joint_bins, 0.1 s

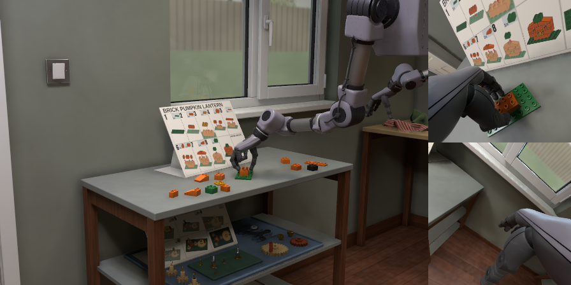R joints -41 68 124 17 -40 54, 364 -428 198, 0 0 -100, 100 0 0, 96, tips 15 -12 123, 26 105 124, 5 106 125, -16 106 122, -40 102 103. L joints 7 -5 73 -36 -55 55, 503 293 35, 0 0 -100, -75 -67 0, 35, tips 15 -20 124, 23 -70 126, 5 -71 125, -12 -43 56, -28 -40 52. Torso joints 657. Base. Camera -833 1570 477, 75 -63 -18, -64 -77 0

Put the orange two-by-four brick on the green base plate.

128 128 128 128 128 128 255 128 128 128 128 128 128 128 128 128 128 128 128 128 128 128 127 129 138 131 119 126 107 128 126 128 127 129 128 128 128 128 128 128 129 129 128 128 128 128 128 128
